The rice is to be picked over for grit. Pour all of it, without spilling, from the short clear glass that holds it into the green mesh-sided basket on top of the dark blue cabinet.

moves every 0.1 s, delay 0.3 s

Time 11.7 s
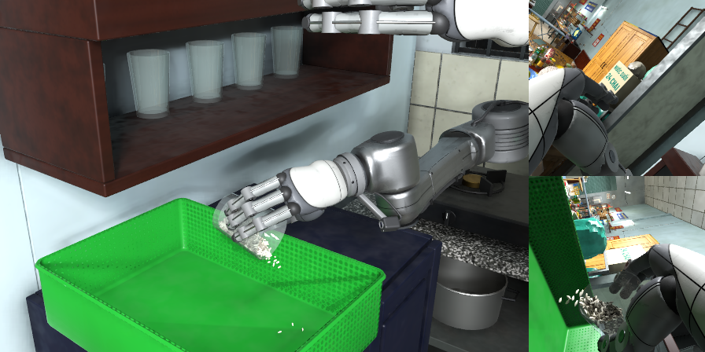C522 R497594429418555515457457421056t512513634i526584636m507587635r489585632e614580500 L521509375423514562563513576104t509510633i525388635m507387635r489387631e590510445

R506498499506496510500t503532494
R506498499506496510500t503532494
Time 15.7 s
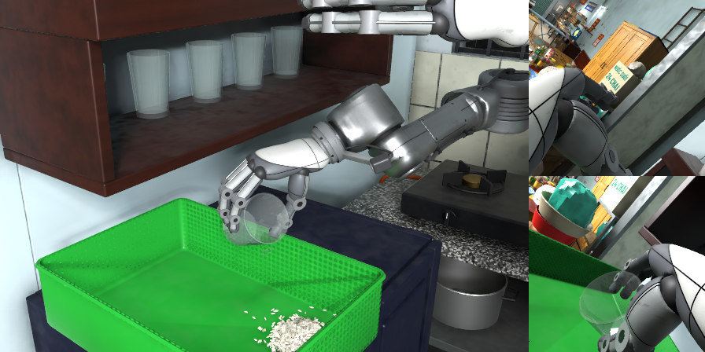C522 R498594433463593491412462472056t512513634i526584636m507587635r489585632e612564496 L521509375423514562563513576104t509510633i525388635m507387635r489387631e590510445

R512487509485508493500t503532494e504503513
R513488512485509494500t503532494e506504518
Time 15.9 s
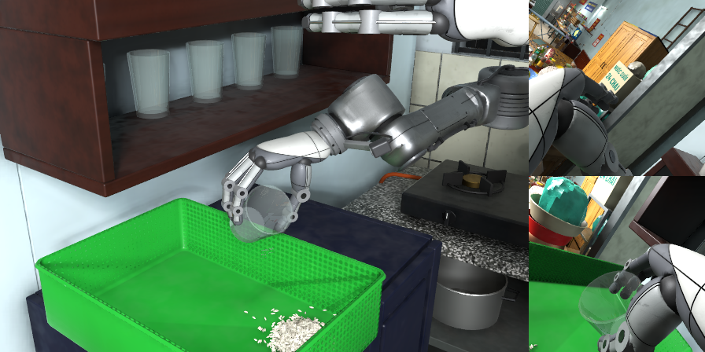C522 R500592434468593483408465482056t512513634i526584636m507587635r489585632e612563498 L521509375423514562563513576104t509510633i525388635m506387635r489387631e590509445

R514490514485508494500t503532494
R515491516484507494500t503532494
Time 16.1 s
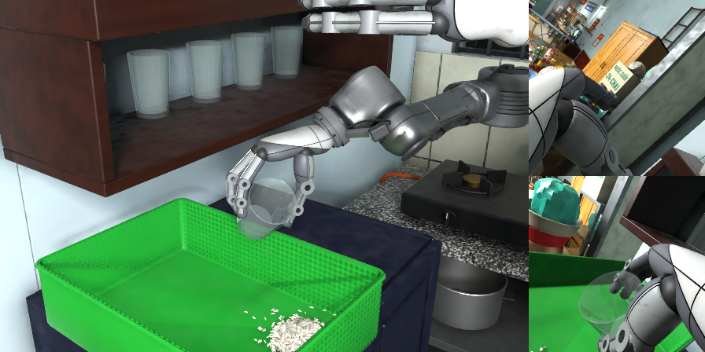C522 R502590436472593475405469492056t512513634i526584636m507587635r489585632e613563501 L521509375423514562563513576104t509510633i525388635m507387635r489387631e590510445

R516493518484507494500t503532494
R517495519484507495500t503532494
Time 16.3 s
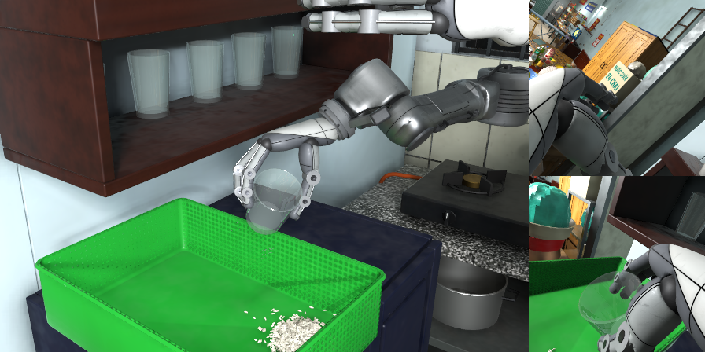C522 R505587438474590466404473502056t512513634i526584636m507587635r489585632e615564505 L521509375423514562563513576104t509510633i525388635m507387635r489387631e590510445

R518497521484507496500t503532494
R520501524484508496500t503532494
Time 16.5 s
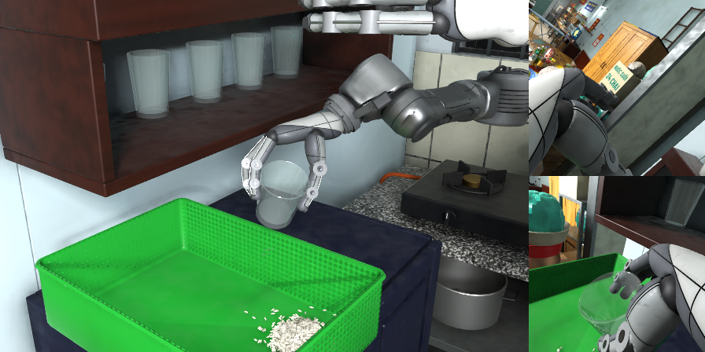C522 R507586440476587458403477508056t512513634i526584636m507587635r489585632e617566510 L521509375423514562563513576104t509510633i525388635m507387635r489387631e590510445

R521505526484508496500t503532494
R523514527484509497500t503532494e523534527
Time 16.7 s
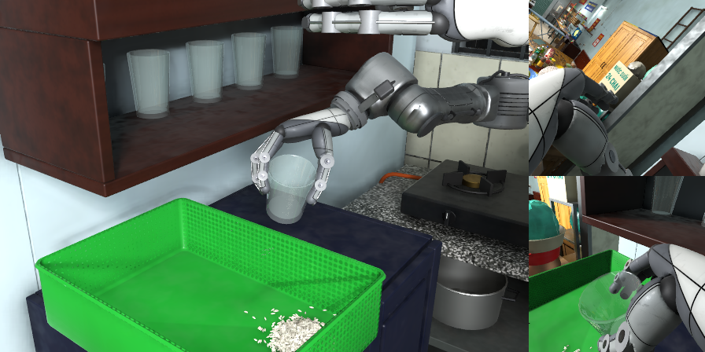C522 R511585445476581447403483518056t512513634i526584636m507587635r489585632e619570516 L521509375423514562563513576104t509510633i525388635m507387635r489387631e590510445

R524523528485510498500t502532494e527542525
R524533527488512499500t502532494e528549518
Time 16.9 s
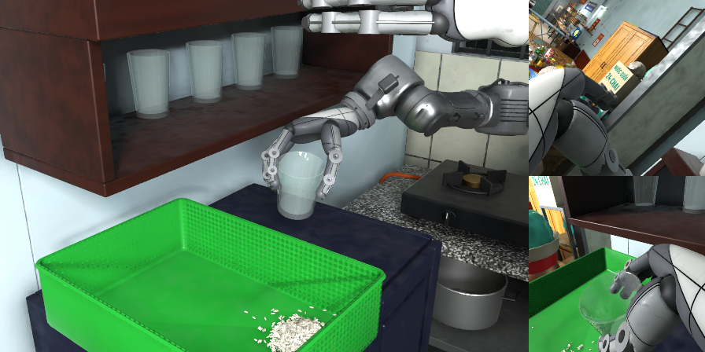C522 R514585449475576440404487524056t513513634i526584636m507587635r489585632e623575522 L521509375423514562563513576104t509510633i525388635m507387635r489387631e590510445

R523541523492513500500t502532494e529553510
R521546517495512500500t502532494e527552502
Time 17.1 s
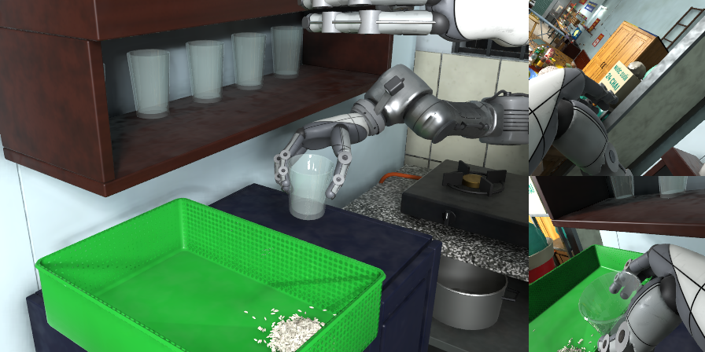C522 R520589456471567432406494534056t513513634i526584636m507587635r489585632e628583528 L521509375423514562563513576104t509510633i525388635m507387635r489387631e590510445

R517546511497510500500t502532494e523547496
R511541506499508500500t502532494e517537493
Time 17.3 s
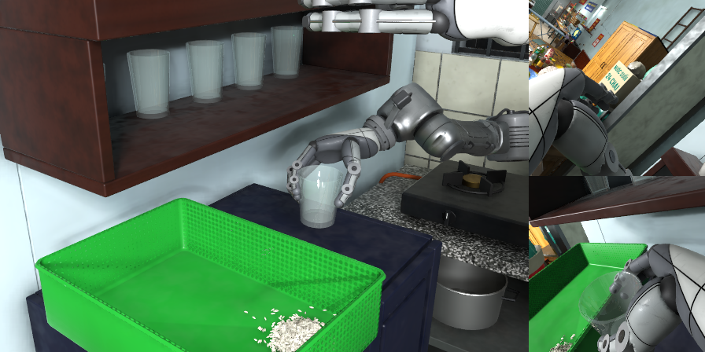C522 R525597462464562430410498544056t513513634i526584636m507587635r489585632e635593533 L521509375423514562563513576104t509510633i525388635m507387635r489387631e590510445

R507532502500505500500t502532494
R504523501t502532494
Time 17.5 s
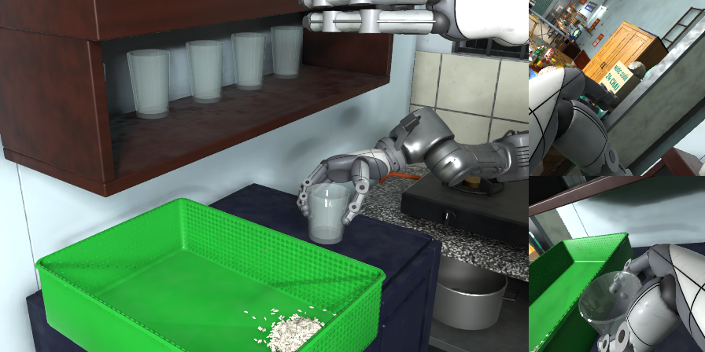C522 R529607466458559431415499552056t513513634i526584636m507587635r489585632e641605533 L521509375423514562563513576104t509510633i525388635m507387635r489387631e590510445

R503517500500501500500t502532494
R502510500t502532494
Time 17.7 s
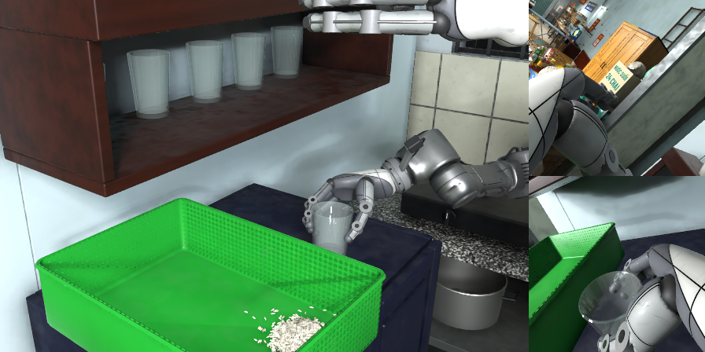C522 R530615467454559433418500557056t513513634i526584636m507587635r489585632e645614532 L521509375423514562563513576104t509510633i525388635m507387635r489387631e590510445

Rt502532494
R501499500t502532494
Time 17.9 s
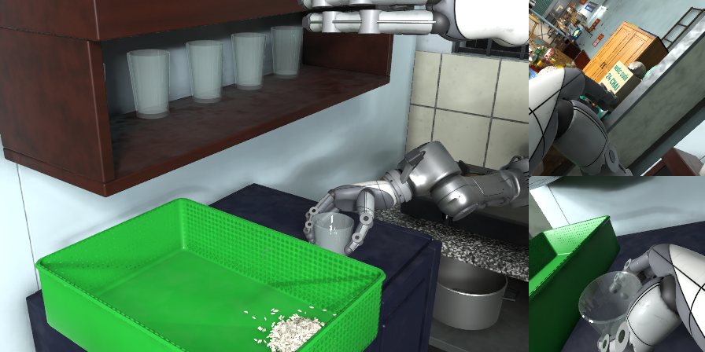C522 R531619467454559434418500557056t513513634i526584636m507587635r489585632e647618531 L521509375423514562563513576104t509510633i525388635m507387635r489387631e590510445

Rt502532494
Rt502532494
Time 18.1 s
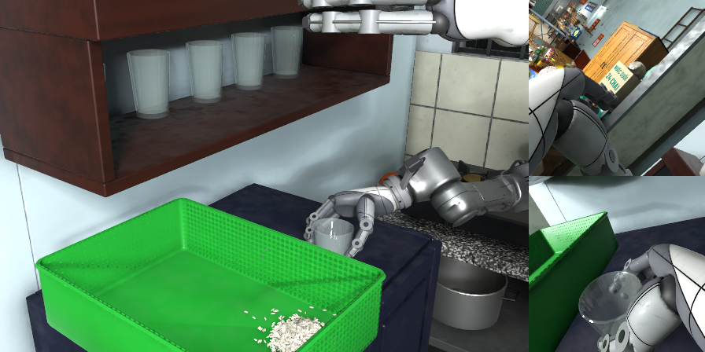C522 R531622467453559434418500558056t513513634i526584636m507587635r489585632e648620530 L521509375423514562563513576104t509510633i525388635m507387635r489387631e590510445

Rt502532494
Rt502532494
R501499500t502532494
Rt502532494
Rt502532494
Rt502532494
Rt502532494
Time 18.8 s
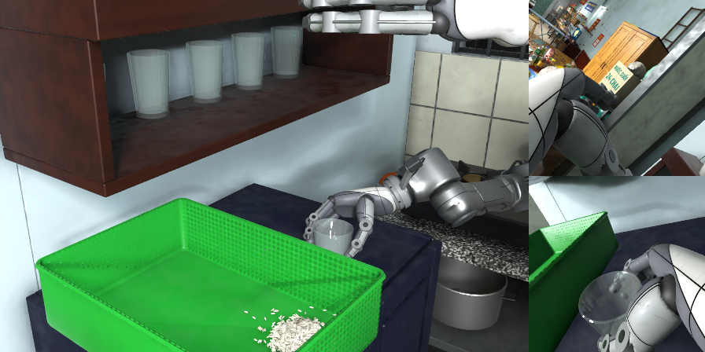C522 R531622467453559434418500558056t513513634i526584636m507587635r489585632e648620530 L521509375422514562563513576104t509510633i525388635m507387635r489387631e590510445

Rt501522497i499486498m500493499r500497499
R501500500t500507500i500496500m500498500r500499500
Rt500499500i500501500m500501500r500501500
R502499501
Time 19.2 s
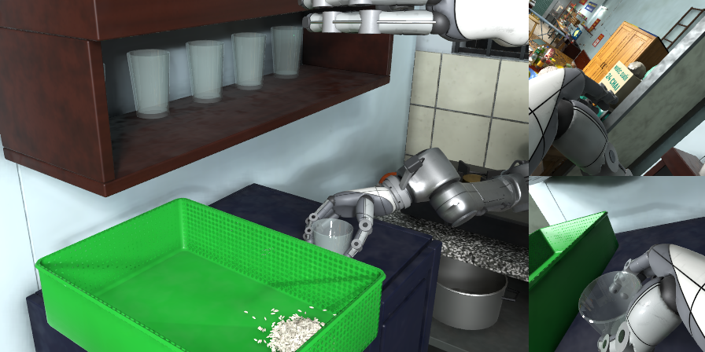C522 R531622467453559434418500558056t512513634i526585636m507587635r489585632e648620530 L521509375422514562563513576104t509510633i525388635m507387635r489387631e590510445

Ri500501500m500501500r500501500
R503499501t500500499m500501500r500501500
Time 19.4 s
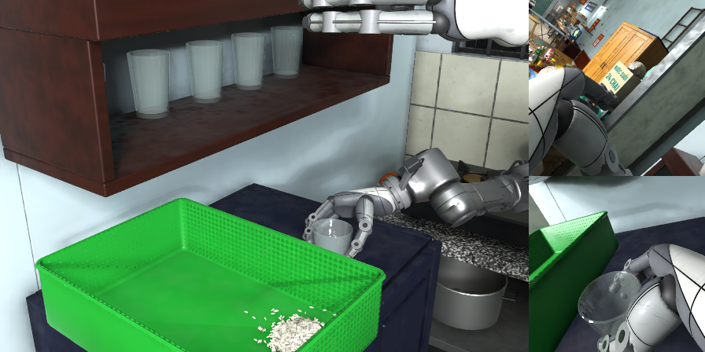C522 R530623467453559434418500558058t512512634i526585636m507588635r489585631e648620529 L521509375422514562563513576104t509510633i525388635m507387635r489387631e590510445

R503498501t500498500i500503500m500503500r500504500
R503497502t499494500i499509500m500507500r500509500
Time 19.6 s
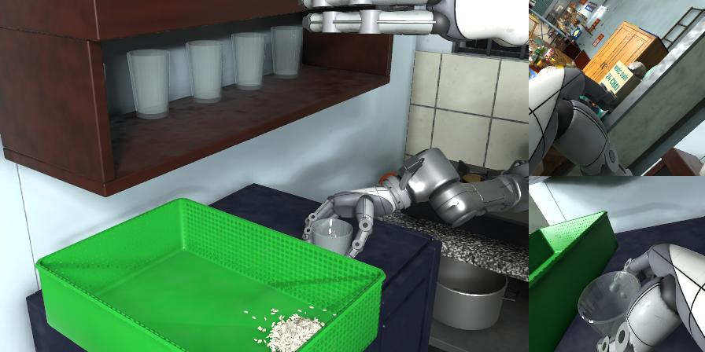C522 R531623468453559434418500558060t512511634i526586636m507589635r489586632e648620530 L521509375423514562563513576104t509510633i525388635m507387635r489387631e590510445

R504495504t499492501i499511500m500509500r500511500
R506492507t499491500i499511500m499510500r500511500
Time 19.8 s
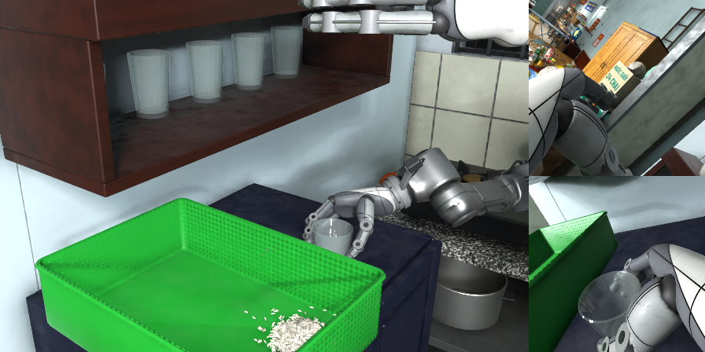C522 R531623468453559434418500558061t512511634i526587636m507589635r489587632e648620530 L521509375423514562563513576104t509510633i525388635m507387635r489387631e590510445

R509489511t499491500i500509500m499510500r500510500
R514484517t499491500i500510500m500511500r500510500e509488518
